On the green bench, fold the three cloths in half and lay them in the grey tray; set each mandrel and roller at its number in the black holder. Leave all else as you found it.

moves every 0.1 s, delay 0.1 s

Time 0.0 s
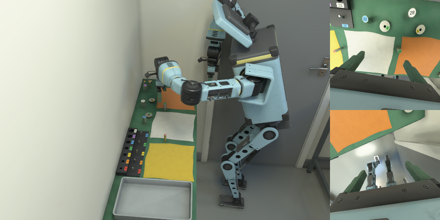C537 R572764675500600501524499597110e588637698 L492752614500600500523500597110e527700547

hold
B500501498
B500505494
B500510488
B500514482
B500519477
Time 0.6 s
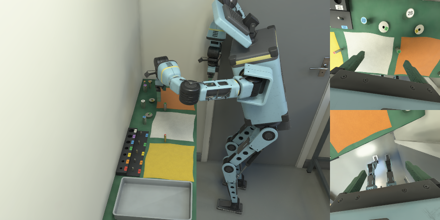C537 R573764674500600501526500597110e589637697 L491752615500600500525500597110e525700546

B500523472
B500526467
B500529463
B500532460
B500534457
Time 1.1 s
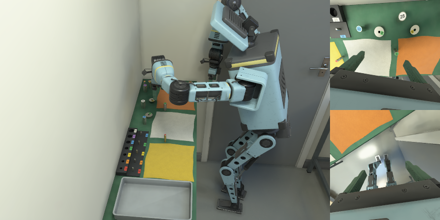C537 R575764666500600501539500592110e594637687 L486752620500600500539500592110e509700547

B500536455
B500536454
B501537453
B501536454
B500535456
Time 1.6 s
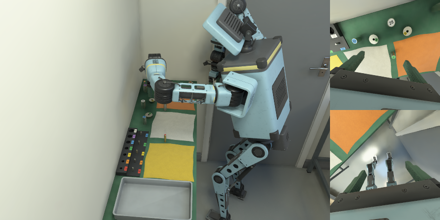C537 R576764658500600501553500585110e598637676 L481752626500600500553500585110e495700550

B500534458
B500532460
B500529463
B500525468
B500522472
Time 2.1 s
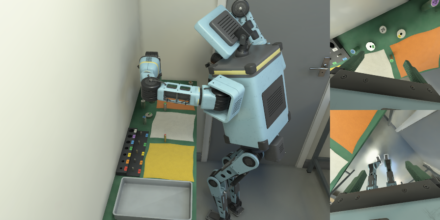C537 R576764649500600501566499575110e601637664 L477752632500600500565500576110e478700555

B500518477
B500513483
B500509489
B500504495
hold
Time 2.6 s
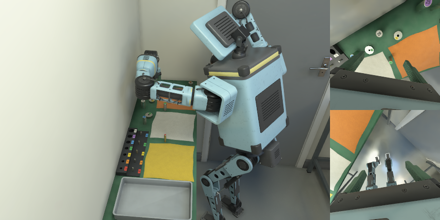C537 R576764645500600501571499571110e601637658 L475752636500600500570500571110e471700559

hold
R494502503500497500495e499505510 L503504505500497500495
R487505505500493500485e497512522 L505509511500493500485
R480508509500489500500e496521533 L507515518500489500500
R474510512500487500490e496528540 L510518523500487500490
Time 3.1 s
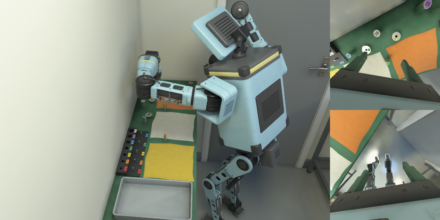C537 R571766648500600501564499577095e600642666 L477756640500600500563500578095e472702564

R471511512499485500500e496533541 L512520524500486500500
R471510512499485500490e497535538 L511520524500485500490
R471510512500485501500e497537534 L511520524500485500500
R471511512500485501490e497536529 L511520524500486500490
R472511512500486501500e497537525 L511519524501486500500
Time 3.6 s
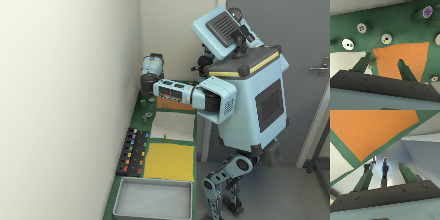C537 R556771654500600500542500591068e599658684 L483766652500600499542501591068e476706575

R472511512500486501490e496538521 L511520524501486500490
R471511513500485501500 L511519524500486501500
R472511512500486500495 L511519523500486500495
R477508509500489500500 L509515518501488500500
R484506506500492501500 L506511513501492501500
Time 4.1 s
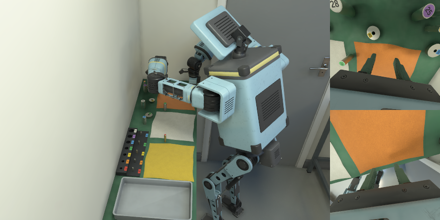C537 R541777662500600500516500599050e595676692 L489776665501600499516501599050e484712588

R492503503500495501500 L503505507500496500500
L502502502
hold
hold
hold
R499500501 L499500500 B499502498
